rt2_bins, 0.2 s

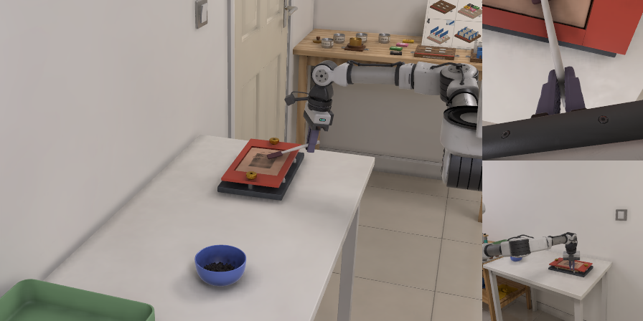R 671 -405 71, 13 6 -99, 46 -89 1, 8. Base. Camera 276 1359 825, 30 -86 -41, -95 -33 0

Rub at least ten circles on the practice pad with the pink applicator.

0 119 140 128 127 131 128 255 128 128 128
